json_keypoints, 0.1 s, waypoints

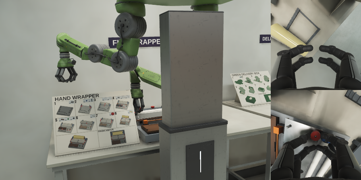R 355 102 111, 1 1 -100, 94 34 1, 23, tips 19 -20 147, 18 19 146, -18 7 142, -18 -7 142. L 497 493 311, 0 0 -100, -57 82 0, 14, tips 18 15 131, 18 -15 131, -18 -15 130, -18 15 131. Base. Camera -934 522 462, 94 -31 -15, -32 -95 -4
{"right": {"points": [353.9, 101.1, 231.4, 334.8, 94.5, 111.2, 375.0, 109.1, 111.6], "thumb": [18.6, -19.7, 146.7], "index": [18.4, 19.1, 146.4], "middle": [-18.4, 6.6, 141.9], "ring": [-18.4, -6.8, 141.9]}, "left": {"points": [497.4, 492.7, 431.0, 487.6, 506.6, 311.1, 506.7, 478.9, 311.0], "thumb": [18.4, 15.0, 130.5], "index": [18.4, -14.7, 130.5], "middle": [-18.4, -14.6, 130.4], "ring": [-18.4, 15.2, 130.6]}, "base": [0.0, 0.0, 0.000]}

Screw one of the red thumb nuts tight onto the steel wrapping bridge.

{"right": {"points": [354.0, 100.8, 231.1, 328.0, 91.4, 110.9, 382.1, 111.5, 111.4], "thumb": [18.7, -29.8, 145.8], "index": [18.4, 27.3, 146.4], "middle": [-18.4, 22.8, 144.9], "ring": [-18.4, -22.0, 144.9]}, "left": {"points": [498.0, 492.1, 430.9, 488.3, 505.8, 311.0, 507.0, 478.6, 310.9], "thumb": [18.4, 15.3, 130.5], "index": [18.4, -14.5, 130.4], "middle": [-18.4, -14.7, 130.3], "ring": [-18.4, 15.3, 130.5]}, "base": [-0.3, -0.4, 0.000]}
